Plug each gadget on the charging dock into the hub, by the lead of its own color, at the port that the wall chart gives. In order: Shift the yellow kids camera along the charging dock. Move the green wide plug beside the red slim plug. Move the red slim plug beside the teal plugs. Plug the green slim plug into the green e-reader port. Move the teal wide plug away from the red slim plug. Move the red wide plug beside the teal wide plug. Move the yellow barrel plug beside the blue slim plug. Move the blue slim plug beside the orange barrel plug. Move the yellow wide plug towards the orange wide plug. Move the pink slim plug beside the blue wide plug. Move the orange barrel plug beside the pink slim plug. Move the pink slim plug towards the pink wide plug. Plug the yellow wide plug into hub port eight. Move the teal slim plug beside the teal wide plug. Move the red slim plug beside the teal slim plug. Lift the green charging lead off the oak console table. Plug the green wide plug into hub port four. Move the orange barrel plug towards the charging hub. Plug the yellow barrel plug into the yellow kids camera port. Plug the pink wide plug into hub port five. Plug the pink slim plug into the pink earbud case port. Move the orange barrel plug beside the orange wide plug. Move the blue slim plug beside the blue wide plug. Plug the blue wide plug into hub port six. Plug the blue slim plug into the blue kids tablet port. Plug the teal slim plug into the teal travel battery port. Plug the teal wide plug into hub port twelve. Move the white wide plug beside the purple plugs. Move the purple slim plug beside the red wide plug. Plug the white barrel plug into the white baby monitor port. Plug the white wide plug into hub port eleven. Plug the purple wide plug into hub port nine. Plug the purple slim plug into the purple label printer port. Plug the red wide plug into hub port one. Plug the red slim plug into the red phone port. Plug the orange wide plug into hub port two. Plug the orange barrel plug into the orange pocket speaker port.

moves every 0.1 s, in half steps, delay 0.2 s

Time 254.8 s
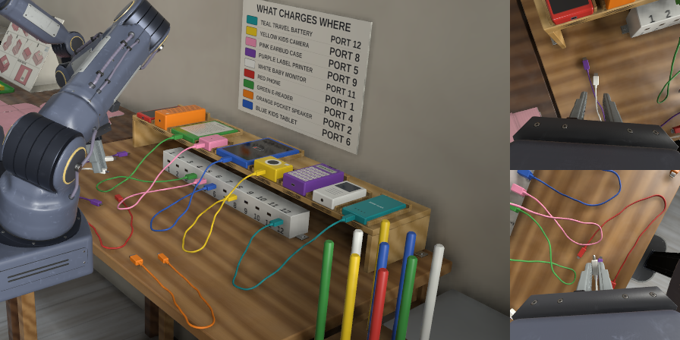C521 R418655635525596491465500406011e449561591 L400653711526596508533499406030e338547663

L509530498499494502500
hold
hold
hold
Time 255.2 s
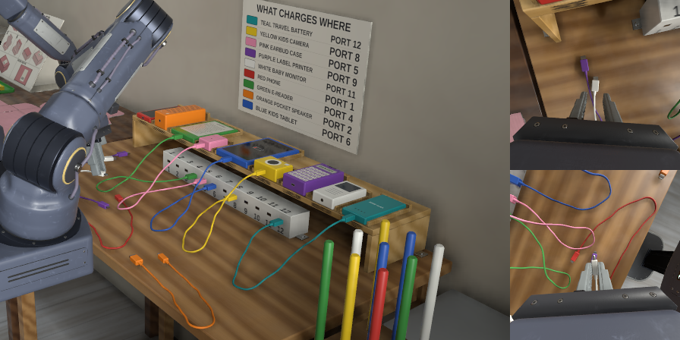C521 R418655632524597490463500407011e451558589 L403663712524597510539500408030e344553669

hold
hold
R500500500
hold
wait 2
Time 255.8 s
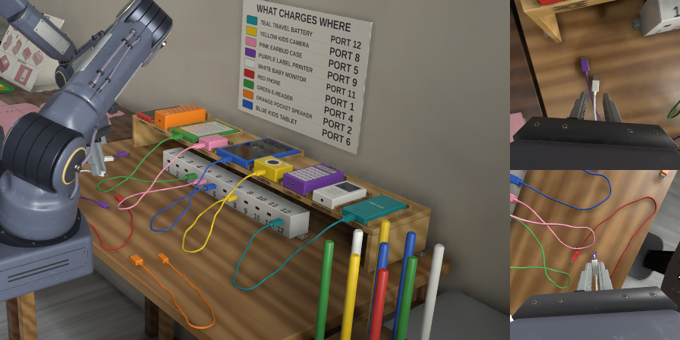C521 R418655632524597490463500407011e450559589 L403663712524597510539500408030e345552668

L484514489
L471532484500498500500
L476542487
L493542494
L506540500
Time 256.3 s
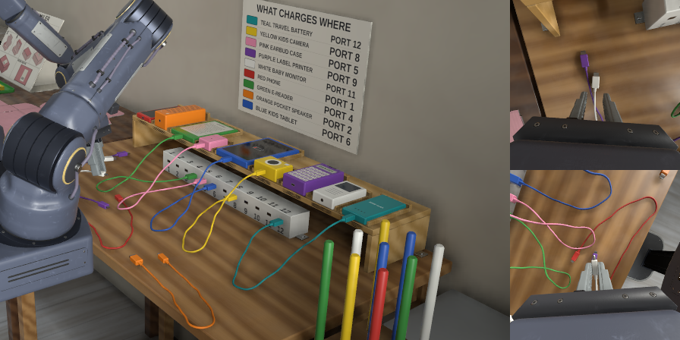C521 R418655632524597490463500407011e450559589 L400666710524597510539500408030e344553669

L514536504
L519522505
L525510509
L528500510
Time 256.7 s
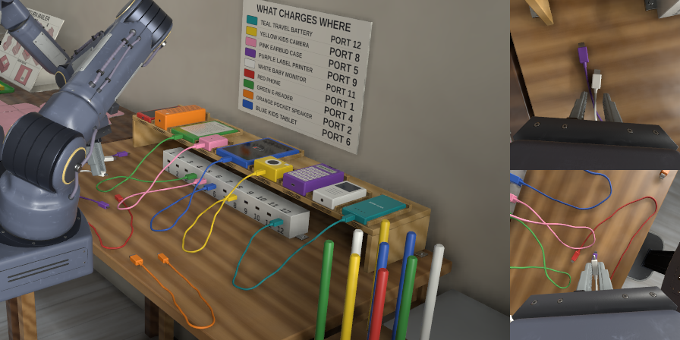C521 R418655632524597490463500407011e450559589 L400675710524597510539500408030e346558673

L528498510
L517498505
hold
hold
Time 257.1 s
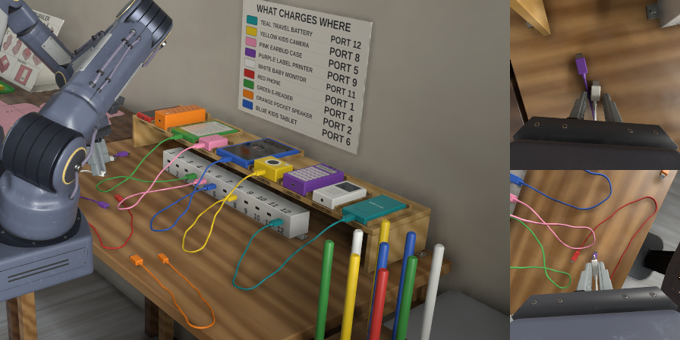C521 R418655632524597490463500407011e450559589 L405676713524597510540500408030e350561675

L499496498501500498470
hold
hold
hold
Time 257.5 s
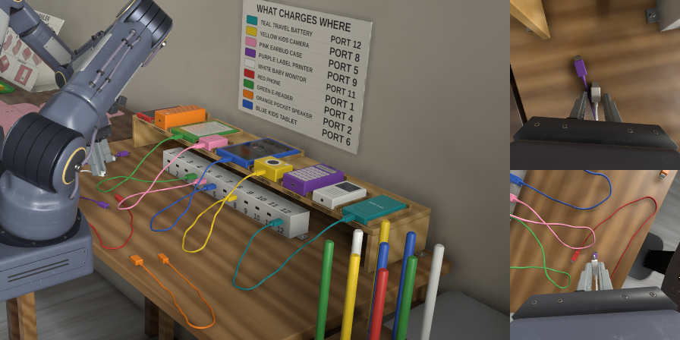C521 R418655632524597490463500407011e450559589 L406676713524597510540499408030e350561675

hold
hold
hold
hold
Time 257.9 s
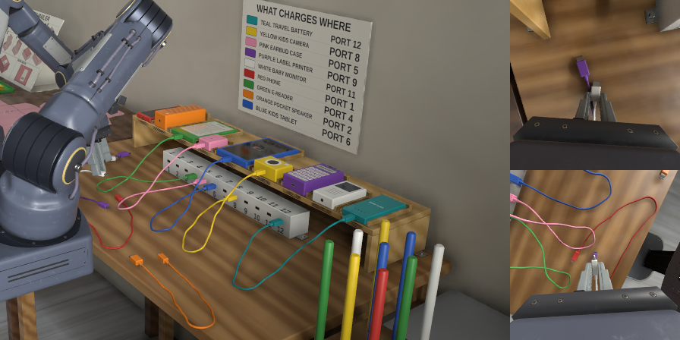C521 R418655632524597490463500407011e450559589 L406676713524596510540499408017e350561675

hold
hold
L501498498502500501510
L501498498502500501507
hold
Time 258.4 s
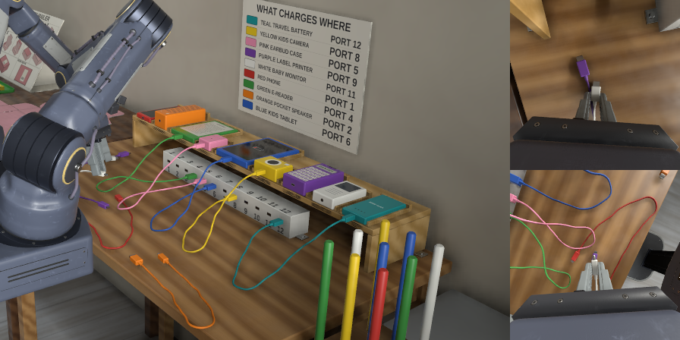C521 R418655632524597490463500407011e450559589 L406676713524596510539499408018e350561675

hold
L504498499
L514498504
L515498504500500500475
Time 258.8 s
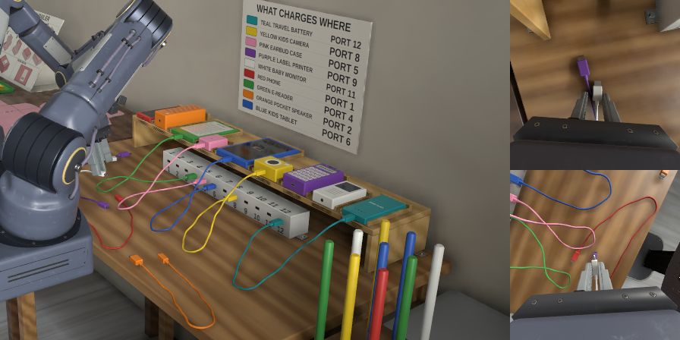C521 R418655632524597490463500407011e450559589 L406676713524596510539500408027e351561675

hold
L502498499500500500500
hold
hold
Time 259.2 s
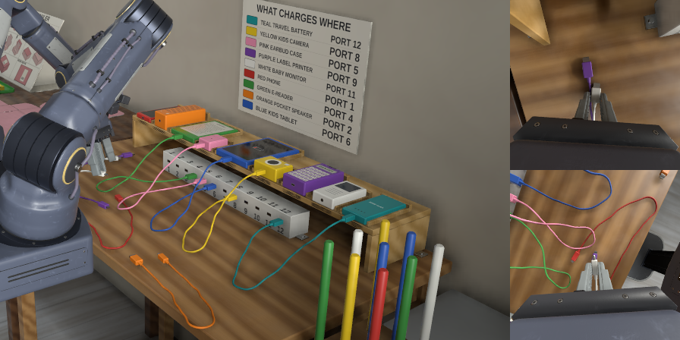C521 R418655632524597490463500407011e450559589 L409676714524596510539500408019e352562675

hold
hold
hold
hold
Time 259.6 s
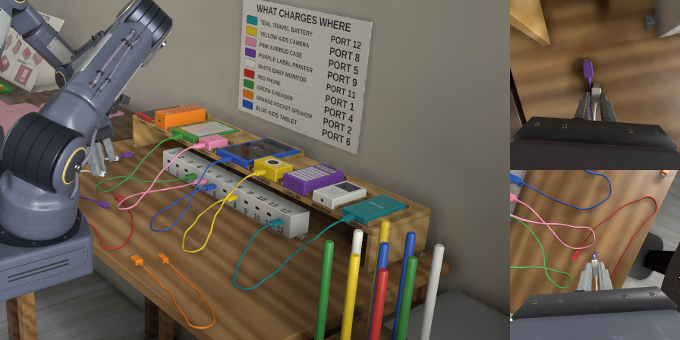C521 R418655632524597490463500407011e450559589 L409676714524597510539500408018e352562675

hold
hold
hold
hold
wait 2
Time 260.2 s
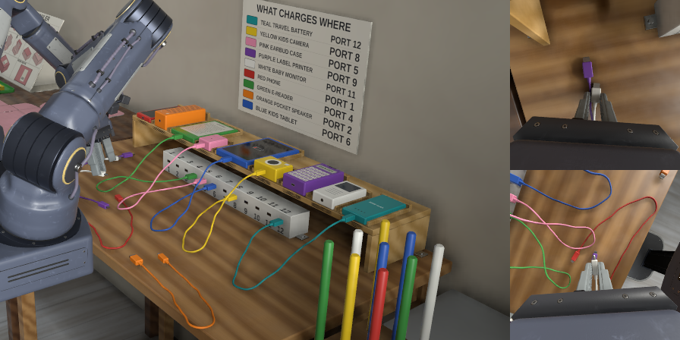C521 R418655632524597490463500407011e450559589 L409676714524597510539500408018e352562675

hold
hold
hold
hold
hold
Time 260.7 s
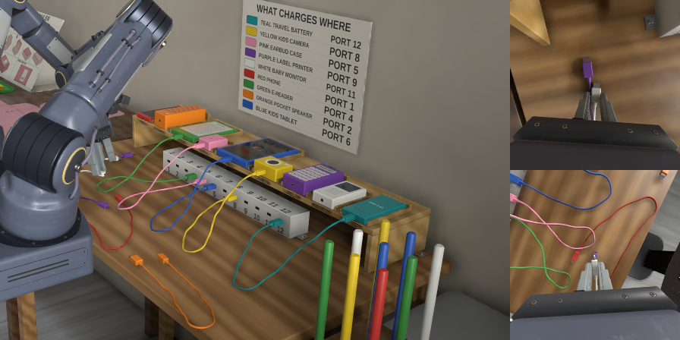C521 R418655632524597490463500407011e450559589 L409676714524597510539500408018e352562675

hold
hold
hold
hold
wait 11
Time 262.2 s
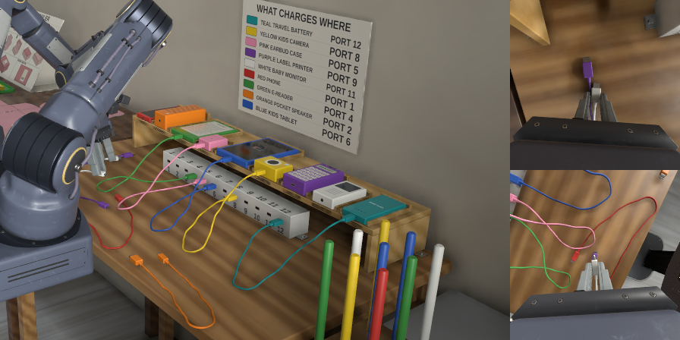C521 R418655632524597490463500407011e450559589 L409676714524597510539500408018e352562675

hold
hold
hold
hold
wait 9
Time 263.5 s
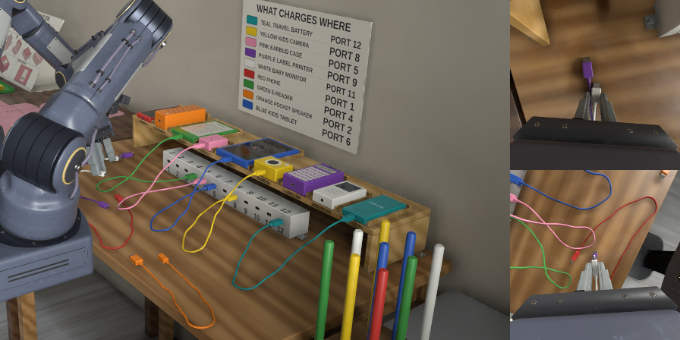C521 R418655632524597490463500407011e450559589 L409676714524597510539500408018e352562675

hold
hold
hold
hold
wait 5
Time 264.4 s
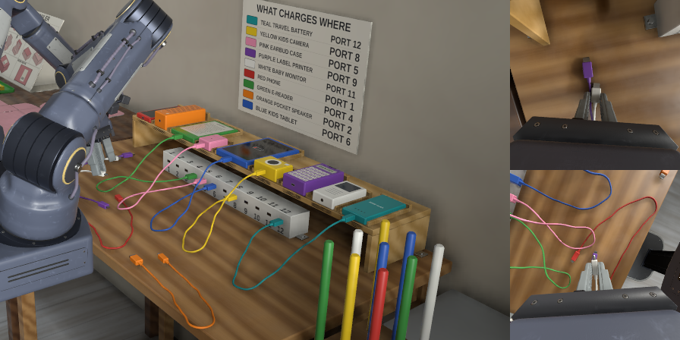C521 R418655632524597490463500407011e450559589 L409676714524597510539500408018e352562675

hold
hold
hold
hold
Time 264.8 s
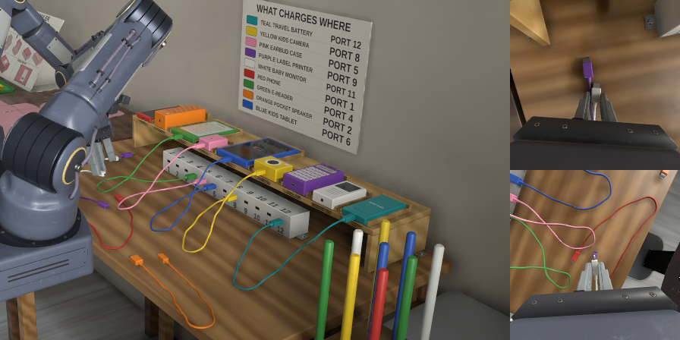C521 R418655632524597490463500407011e450559589 L409676714524597510539500408018e352562675

hold
hold
hold
hold
hold
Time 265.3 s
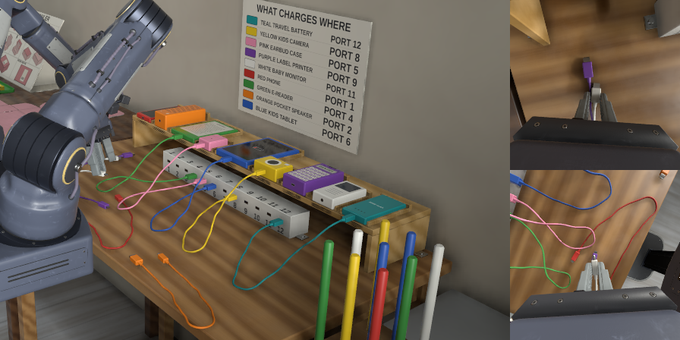C521 R418655632524597490463500407011e450559589 L409676714524596510539500408018e352562675

hold
hold
hold
hold
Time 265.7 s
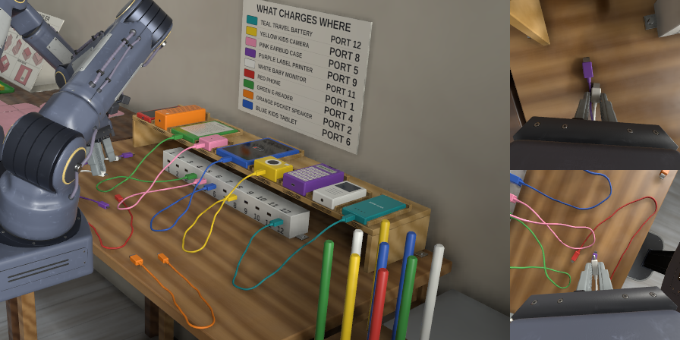C521 R418655632524597490463500407011e450559589 L409676714524597510539500408018e352562675

hold
hold
hold
hold
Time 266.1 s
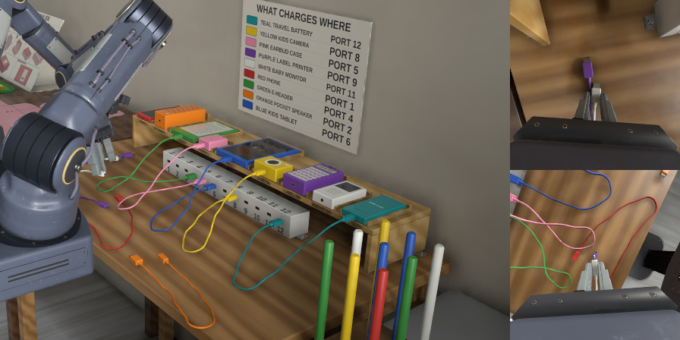C521 R418655632524597490463500407011e450559589 L409676714524597510539500408018e352562675

hold
hold
hold
hold
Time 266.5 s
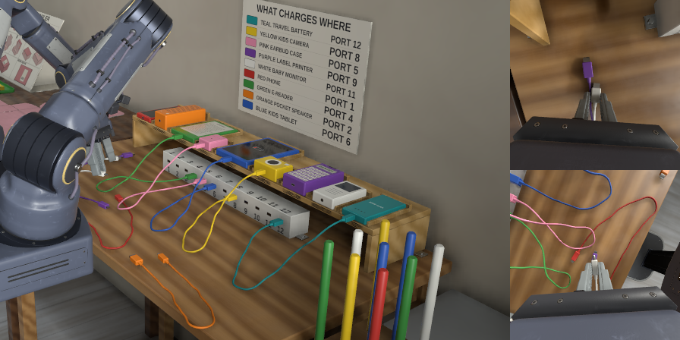C521 R418655632524597490463500407011e450559589 L409676714524597510539500408018e352562675

hold
hold
hold
hold
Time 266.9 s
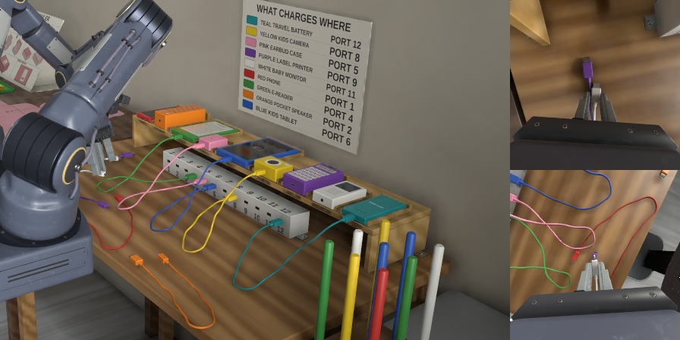C521 R418655632524597490463500407011e450559589 L409676714524597510539500408018e352562675

hold
hold
hold
hold
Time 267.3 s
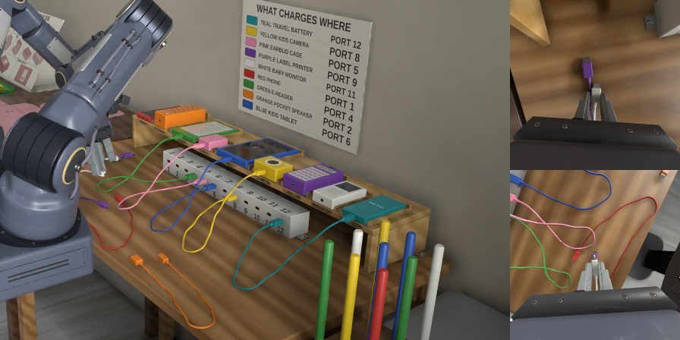C521 R418655632524597490463500407011e450559589 L409676714524597510539500408018e352562675

hold
hold
hold
L501498498500500500512
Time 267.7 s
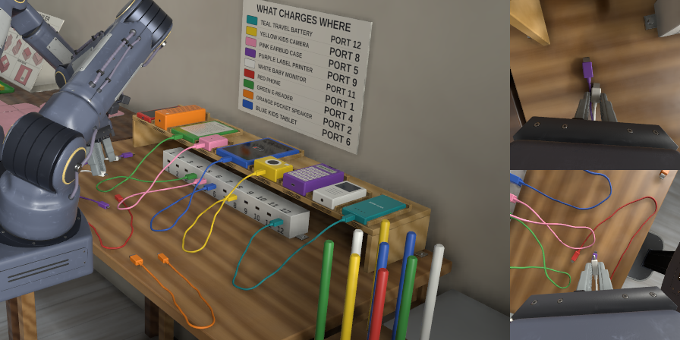C521 R418655632524597490463500407011e450559589 L409676714524597510539500408018e352562675

hold
hold
hold
hold
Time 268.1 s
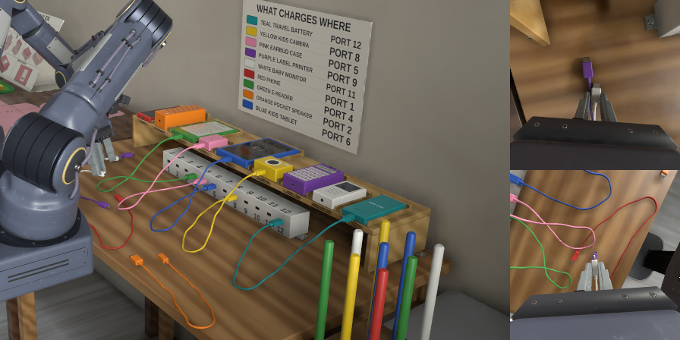C521 R418655632524597490463500407011e450559589 L409676714524597510539500408018e352562675

hold
hold
L502494499
L506492500
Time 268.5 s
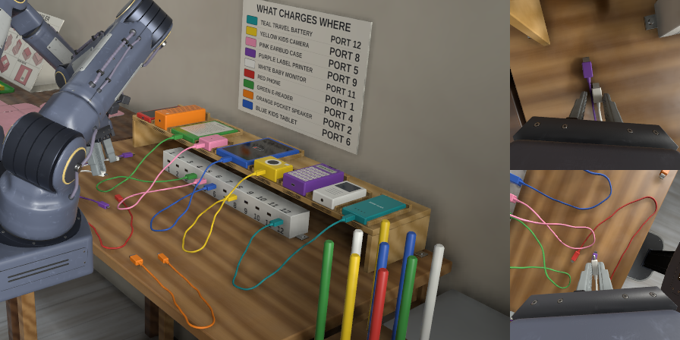C521 R418655632524597490463500407011e450559589 L409676714524597510539500408030e352562675

L506492500
hold
hold
L502496501500494500500
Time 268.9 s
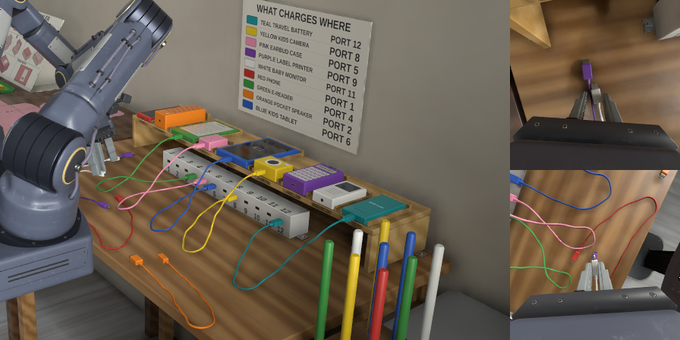C521 R418655632524597490463500407011e450559589 L410675714524597510539500408030e352562675

L504496501500490500500
L502498499500488500500
L499498498500488500500
L501496498502486501500
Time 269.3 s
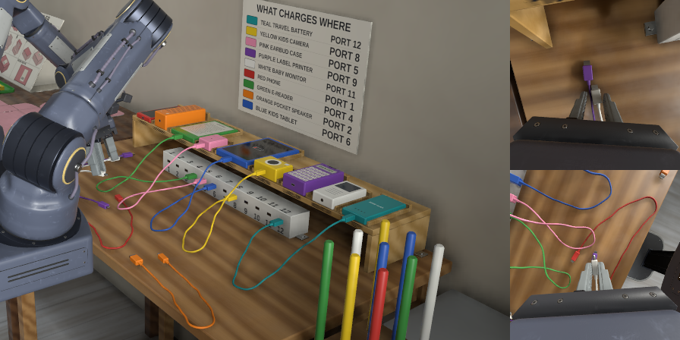C521 R418655632524597490463500407011e450559589 L410675715524597511543499410030e354561675

L501496498502488501500
L505498491500492500500
L511498484500494500500
L516498479
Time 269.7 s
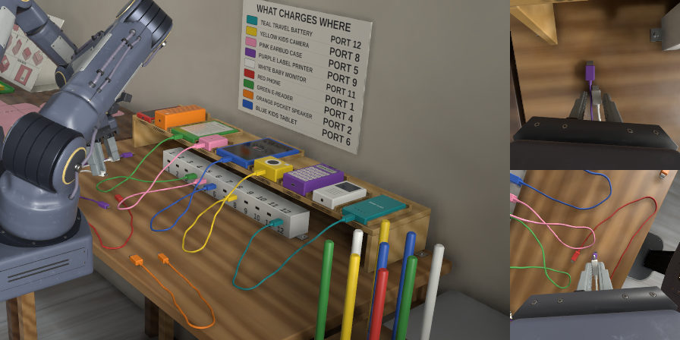C521 R418655632524597490463500407011e450559589 L410675715523597513551500414030e356560674

L518498478
L513502483e508504502
L511504491
L503504497
